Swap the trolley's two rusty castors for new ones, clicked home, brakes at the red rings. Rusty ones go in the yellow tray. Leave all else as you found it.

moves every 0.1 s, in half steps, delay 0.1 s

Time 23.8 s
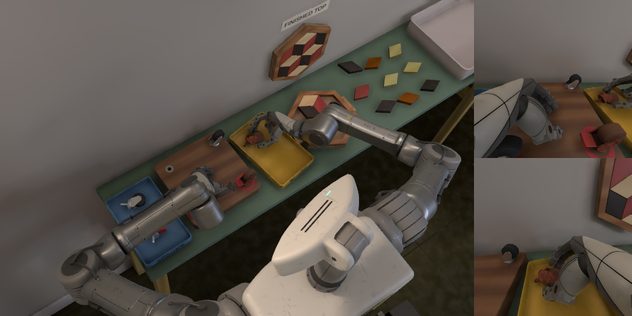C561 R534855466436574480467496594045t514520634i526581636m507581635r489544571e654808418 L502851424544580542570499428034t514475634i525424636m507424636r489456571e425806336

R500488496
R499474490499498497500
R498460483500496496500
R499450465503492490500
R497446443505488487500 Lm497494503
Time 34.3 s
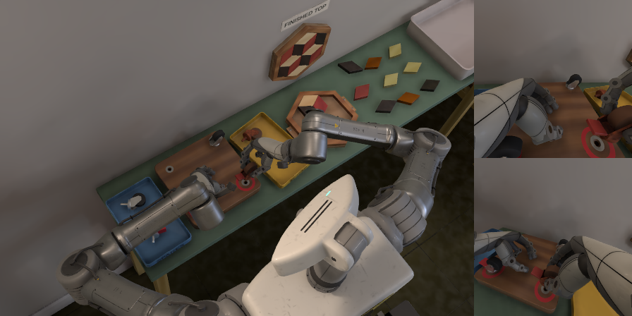C561 R526837427463589474442500581020t516534634i525570635m506570635r489547560e646804427 L502851424544580542570499428034t514475634i525424636m507424635r489456571e425806336

Rt501538482
Rt501538482
Rt501538482
Rt501538482
Rt501538482
Rt501538482 Lm496494504
Rt500538482
Rt500538482 Lm496494505
Rt500538482
Rt500538482
Rt500538482
Rt500538482
Rt500538482
Rt500538482
Rt500538482
Rt499538482 Lm497493504
Rt499538482
Rt499538482
Rt499538482
Rt499538482
Rt499538482
Rt499538482
Rt499538482
Rt498538482
Rt498538482
Rt498538482
Rt498538482
Rt498537482
Rt498537482
Rt498538482
Rt498538482
Rt497538482
Rt497538482 Lm498493504
Rt497538482
Rt497538482
Rt497538482
Rt497538482 Lm497493504
Rt497538482
Rt497538482
Rt497538482
Rt496538482
Rt496538482
Rt496538482 Lm496494504
Rt496538482
Rt496538482
Rt496538482 Lm496494503
Rt496538482
Rt496538482
Rt495538482
Rt495538482 Lm497494504
Rt495538482
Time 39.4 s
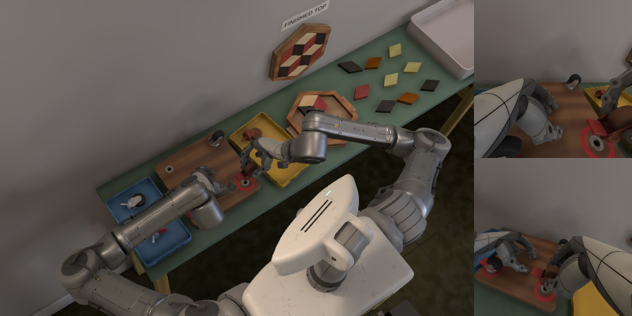C561 R526837427463589474442500581020t516534634i525570635m506570635r489547560e646804427 L502851424544580542570499428034t514475634i525424636m506424635r489456571e425806336

Rt495538482
Rt495538482
Rt495538482
Rt495538482 Lm497494505
Rt495537482
Rt494537483m500481492
Rt494538483
Rt494538482 Lm498493504
Rt494538482m499482491
Rt494538482
Rt494538482
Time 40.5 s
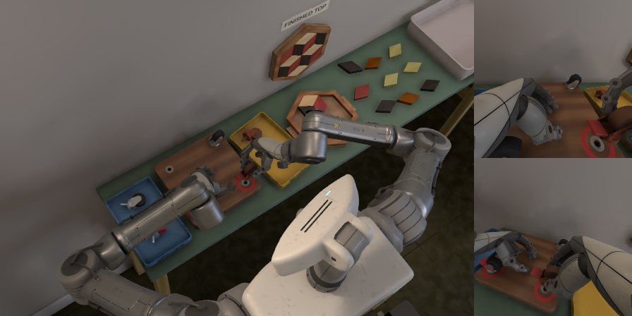C561 R526837427463589474442500581020t516534634i525570635m507570635r489547560e646804427 L502851424544580542570499429034t514475634i525424636m507425635r489456571e425806336

Rt494538483m498482492
Rt494538483
Rt494538483
Rt494538482
Rt494538482
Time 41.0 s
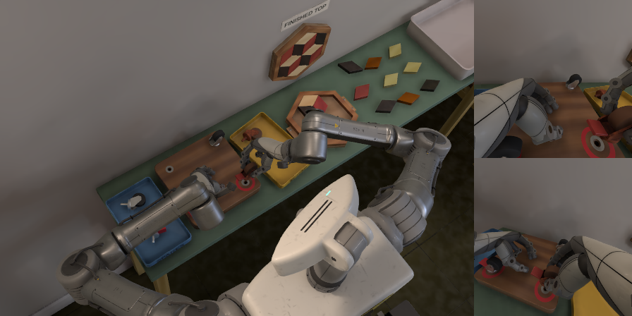C561 R526837427463589474442500581020t516534634i525570635m506570635r489547560e646804427 L502851424544580542570499429034t514475634i525424636m507424635r489456571e425806336

Rt494538482
Rt494538482
Rt494538482 Lm497492504
Rt494538482
Rt494538482
Rt494538482
Rt494538482 Lm496493504
Rt494538482
Rt494538482
Rt494538482
Rt494538482
Rt494538482
Rt494538482
Rt494538482
Rt494538482
Rt494538482
Rt494538482
Rt494538482 Lm497494504
Rt494538482
Rt494538482
Rt494538482
Rt494538482
Rt494538482
Rt494538482
Rt494538482
Rt494538482
Rt494538482
Rt494538482
Rt494538482
Rt494538482
Rt494538482
Rt494538482
Rt494538482
Rt494538482
Rt494538482 Lm498493504
Rt494538482
Rt494538482
R504498502499500502500t492530487i499484494m500485493 L502518496m497493504
R509496505498500504500t492525490i499487495m500488495 L502510496
R523496517496500507500t493521493i499489497m500490497 L500496496
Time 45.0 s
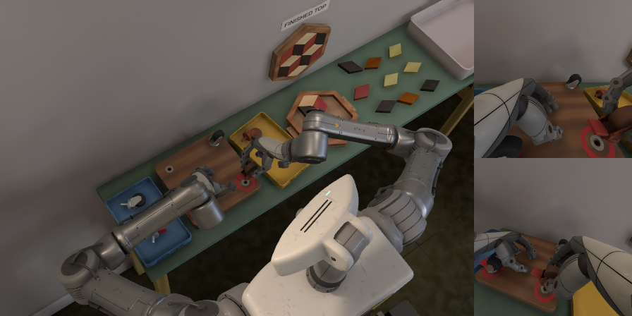C561 R527837427462589473442500581020t516533634i526569635m507570635r489547560e647803427 L502851424544580542570499429034t514475634i525424636m507424636r489456571e425806336

R541498529493500512500t494519494i499492498m500493497 L497478496496500500500
R539500528493502512500t494517495i499493498e554448484 L496476498
R521498512t495515496i499494499m499494498e526434512 L499484497m501503498
Rt495514496m499495498e501428532 Lm502506497
Rt495514496i499495498e492432535 Lm502506497
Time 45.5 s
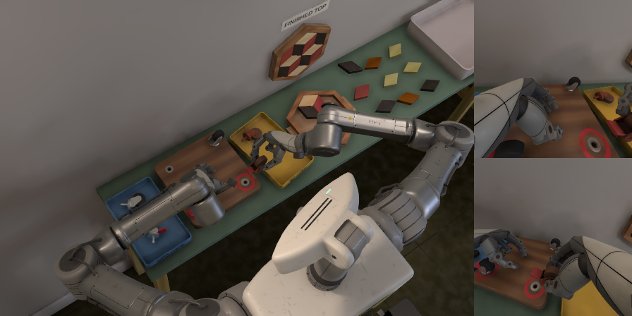C561 R534836433456585470442499582021t516532634i527570635m508570635r489547560e658792425 L502847424544581540570497429036t514475634i525424636m505420638r489456571e424803337

Rt496513496i499495498e486432533
Rt496512496e483434532
Rt496512497e482438529
R501498498t496512497e482446524 Li500499500m500499500
R524506515496500507500t496512497i499495499e510444503 L491488495500502504500t499504500i500496500m500496500
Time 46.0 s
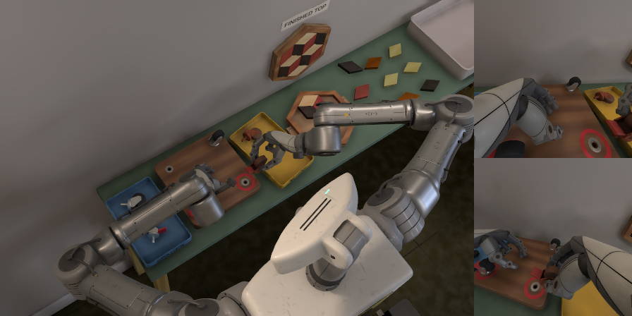C561 R534836433456585470442499582022t516532634i526570635m507570635r489547560e655773433 L501847424544581540570497429034t514475634i525424636m506424636r489456571e424803337

R558518541489498517500t496512497m500495499e533434482 L479472493498506512500t499507500i500492500m500492500
R568524546487498520500t496512497e528440481 L469468490496510520500t499508500i500492500m500492500
R553526541491502516500t496512497e502448501 L466476488496512523500t499505500e487470502
R536530529494502511500t496512497 L459486487495512525500e476456498
R521534516496500507500t496511497m499495498 L446488486494514528500
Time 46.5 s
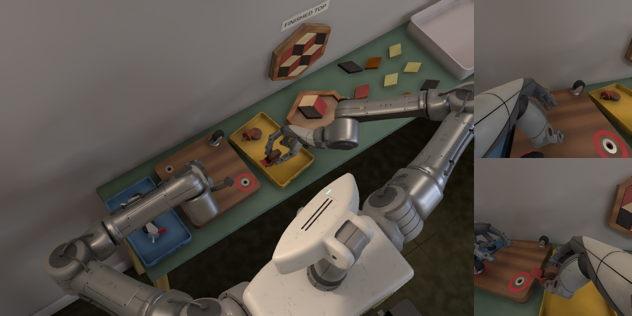C561 R546842442445575463442498582022t516533634i526570635m508571635r489547560e659758432 L494842422533588535564506424051t513483634i526415636m507415636r489456571e420795338

R512538507t496511497 L442488484493516533500
R506532497t496511497 L445490484491516534500
R502520496t496511497 L447490485491516534500
R502516496t496511497 L443494483489516533500
R501514498t496511497 L442498484487518532500
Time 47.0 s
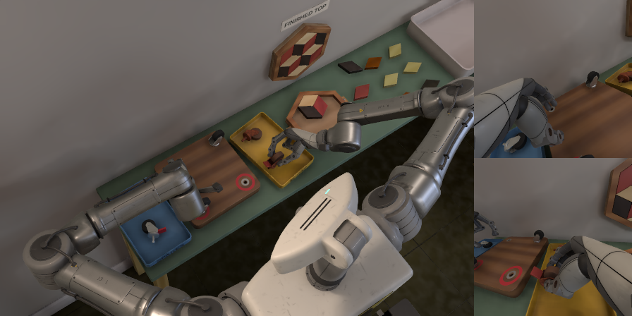C561 R549850444444573462442497581022t516532634i526570635m507571635r489547560e655757435 L478840418509596525548517414052t513483634i526415636m507415636r489456571e414780336

R506514501t496511497 L442498484487518532500
R513514505t496511497 L442498484486516533500
R514514508t496511497 L444500485486516533500
R514518508t496511497 L445504484485516531500
R512520507t496511497 L443506483484516530500
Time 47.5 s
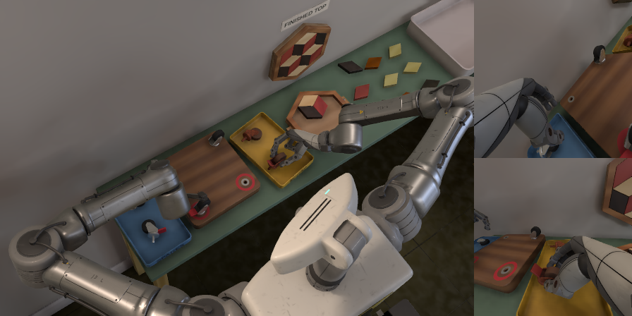C561 R551854446443573462442497582022t516532634i526570635m507571635r489547560e654758436 L461840414482598513528518406052t513483634i526415636m507415636r489456571e410767334

R507516504t496511497 L444510485484516530500
R503508499t496511497 L452516487482516529500
Rt496511497 L461520488482516529500
Rt496511497 L475524491483516527500
Rt496511497 L487526495485514524500
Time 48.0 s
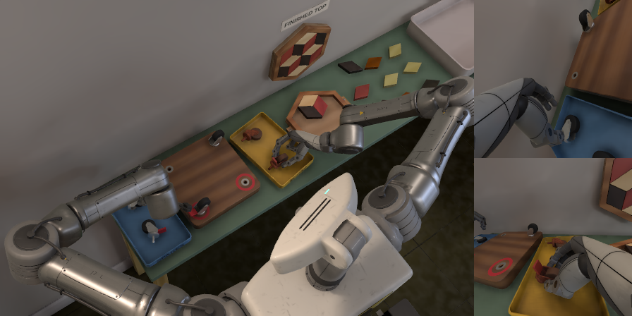C561 R553857447444573462442497582022t516532634i526570635m507571635r489547560e653759436 L447844410457590502509507401052t513483634i526415636m507415636r489456571e409760334

Rt496511497 L495522497487510516500
Rt496511497 L499514497492506511500
Rt496511497
Rt496511497
Rt496511497
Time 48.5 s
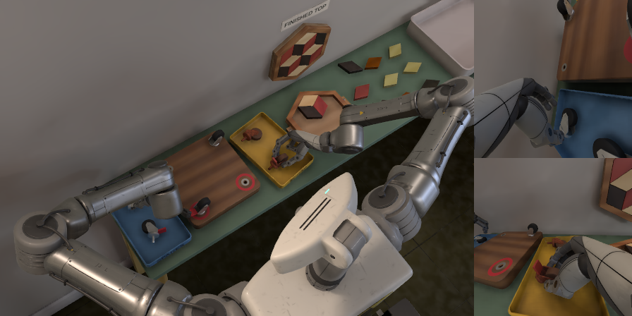C561 R553857447444573462442497582022t516532634i526570635m507571635r489547560e653759436 L446848410447585498502499400052t513483634i526415636m507415636r489456571e412761339

Rt496511497 L499500497
Rt496511497
Rt496511497
Rt496511497
R500498496t496511497
Rt496511497
Rt496511497
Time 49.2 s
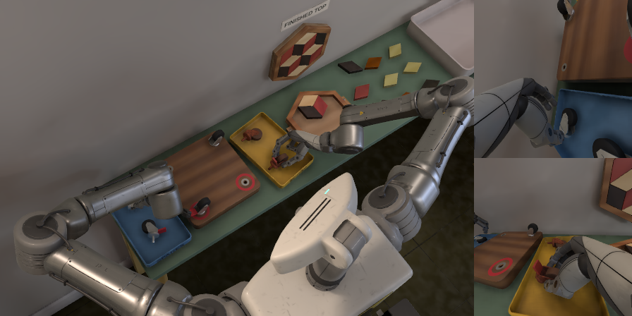C561 R553857447444573462442497582022t516532634i526570635m507571635r489547560e653759436 L446848410447585498502499400052t513483634i526415636m507415636r489456571e412761339

Rt496511497
Rt496511497i499495499
Rt498505499i500498500m500497499 L499502497
Rt500499500i501500500m500501500 L499508497
Ri500501500 L499516497
Rm500501500 L499524497
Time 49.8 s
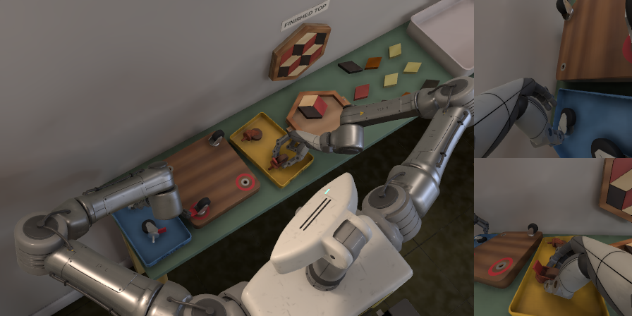C561 R553857447444574462442497582024t515531635i527571635m507572636r489547560e653759436 L446850410447585498502499400052t513483634i526415636m507415636r489456571e412761339

R499492497t500499500i499501500m500501500 L499528497
R499484497i500502500m500502500 L499530497t500498500i500501500m500501500
R499468497t499494500i500505500m500505500r500499501 L499524497t501495500i500504500m500505500
R498448495t499491500i500508500m500508500r500498505 L499516497t501494500i500506500m500506500
R498428492t499491500i500508500m500507500r500497507 L499508497t501495500i500506500m500506500
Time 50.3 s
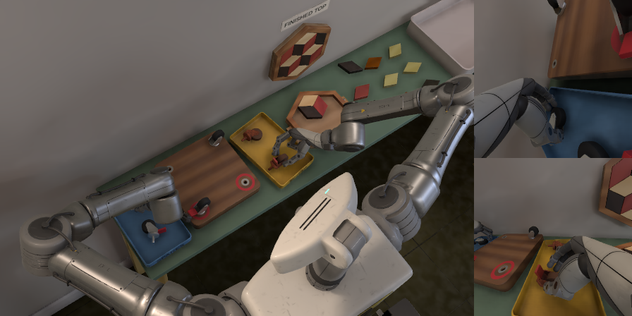C561 R553852447444574462442497582032t515527635i526575636m507576636r489546561e654756436 L446857410447585498502499400046t514480634i526418636m506418636r489456571e413766340

R498414487i499504500r500497507 Lt501496500i500506500m500506500
R499408486r500499506 Lt501496500i500506500m500506500
R499408486 Lt500501500i500506500m500501500
R498424487 Lt500499500i500502500m500502499
R497446489r500500501 Lt502481496i499508498m500509497r500500498
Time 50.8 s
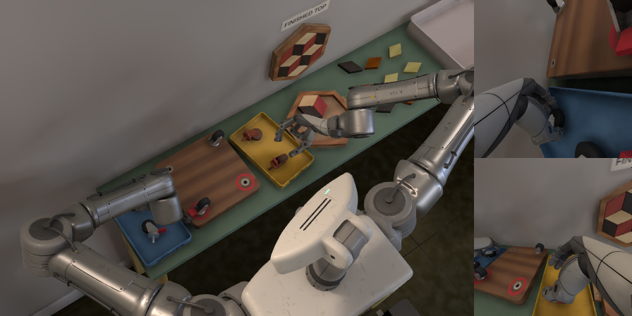C561 R553829445443574463443497582045t514520635i525581636m507581636r489544570e657737431 L445858410447585498502499400037t514478634i526426636m506424636r489456571e413767340

R498470492 Lt504465489i498515495m500516494r500500497
Lt505457483i497520493m499520491r500500497
Lt504460484r500500497
Lt505460484i497522493m499522491r500500497
R499498497 Lt504460484r500500497
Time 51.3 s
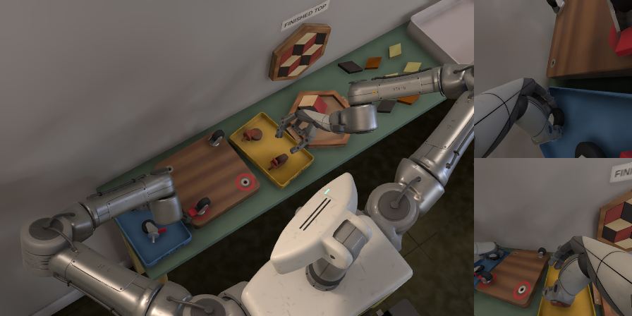C561 R553824444444574462442497582045t514520635i525581636m507582636r489543571e657729429 L445858410447585498502499400032t515474634i525425636m506425635r489456567e413767340

L500496496t504460484r500499497
L500492496t504460484i497523492m501519493r500499497
L499482497t504460484r500499497
L500472500501500498500t504460484r500499497
L502466501503496495500t504460484
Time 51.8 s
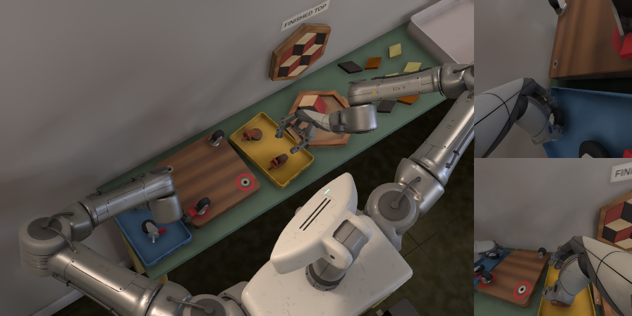C561 R553824444444574462442497582045t514520635i525581636m507582636r489543571e656729429 L445855410447585499502500400030t515473634i527425636m506427635r489455562e413766340

L504464505508490493500t504460484r500499499
L507470508514486492500t504460484
L508478511518480487500t504460484
L508484514520478484500t504460484
L510484515523476483500t504460484i496524492
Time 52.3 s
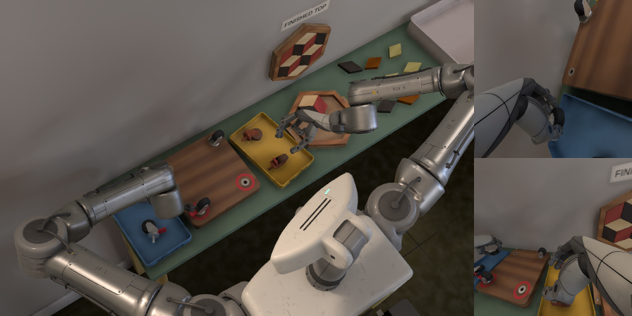C561 R553824444444574462442497582045t514520635i525581636m507582636r489543571e656729429 L447848413455589502515510402030t515473634i527425636m506427635r489454560e412764338

L510486515524476481500t504460484
L510486515524478481500t504460484
L509486512524478481500t504460484
L511486513526478482500t504460484
L511486513526478482500t504460484
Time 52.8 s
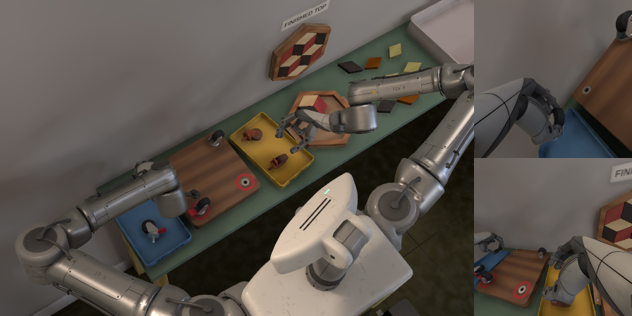C561 R553824444444574462442497582045t514520635i525581636m507582636r489543571e656729429 L451844418470594514539526412030t515473634i527426636m506427635r489454560e412770337

L510486515526478482500t504460484
L508486514524478481500t504460484e506516506
L509488512524480481500t504460484m500518493e508482523
L511488513527480480500t504460484e512452541
L513486514527480480500t504460484e519442552
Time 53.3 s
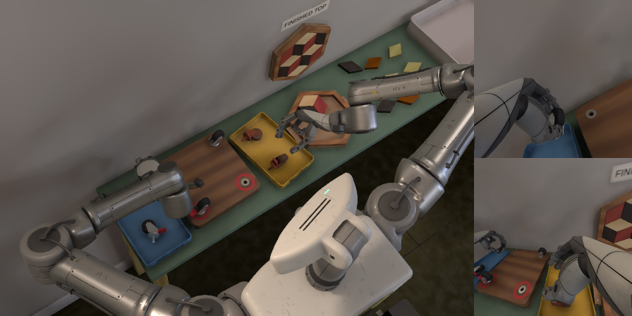C561 R553824444444574462442497582045t513520635i525581636m507582636r489543571e656729429 L454841423483593532561536430030t515473634i527426636m507427635r489454560e413773338

L511486513525482479500t504460484e524440552
L509486512525482479500t504460484e528448549
L511486513525480479500t504460484m499518493e529458548
L511486513525480479500t504460484e531464547
L511488513525482479500t504460484e532466545
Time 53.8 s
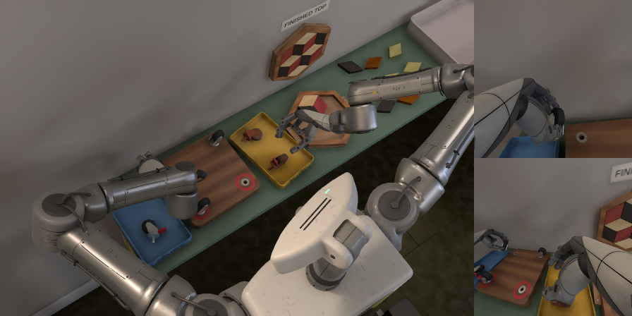C561 R553824444444574462442497582045t513520635i525581636m507582636r489543571e656729429 L458838428493585552579536451030t515473634i527426636m506427635r489454560e419759351

L511488513527484480500t504460484e535470544
L511488513528484479500t504460484e533474539
L510492510526484478500t504460484e537482541
L508498507526484478500t504460484e538484539
L505504503528484479500t504460484e543486542
